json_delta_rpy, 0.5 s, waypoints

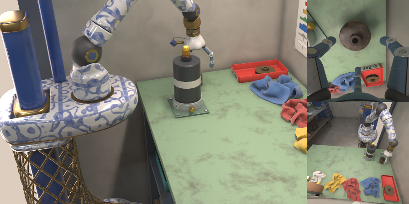R 526 240 95, 8 2 -100, 75 66 7, 112, tips 0 -64 147, 55 32 147, -55 32 146. Base. Camera 55 -1477 926, 13 86 -49, 98 -19 -7

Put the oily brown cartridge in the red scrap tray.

{"arm": {"position": {"x": -18.9, "y": 0.1, "z": -1.6}, "rotation": {"roll": -0.7, "pitch": 4.1, "yaw": 1.0}, "thumb": {"thumb_x": 0.0, "thumb_y": -0.2, "thumb_z": 0.0}, "index": {"index_x": 0.3, "index_y": 0.3, "index_z": 0.0}, "middle": {"middle_x": -0.2, "middle_y": 0.3, "middle_z": 0.7}}}
